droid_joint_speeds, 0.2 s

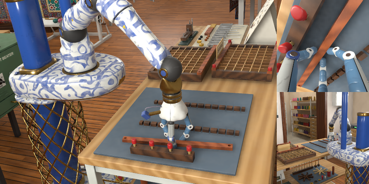R joints 36 56 15 81 -19 45 -110, 548 -248 22, 0 -1 -100, -10 100 -1, 27, tips 0 -25 147, 17 10 146, -17 10 146. Torso joints 580. Base. Camera 871 -1140 671, -39 81 -44, 92 38 -12

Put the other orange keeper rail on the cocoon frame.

[0.00, 0.00, 0.00, 0.00, 0.00, 0.00, 0.00, 0.84, 0.000, 0.000, 0.000, 0.006, 0.002, 0.000, 0.013, -0.008, 0.000, 0.000, 0.000, 0.000, 0.00]
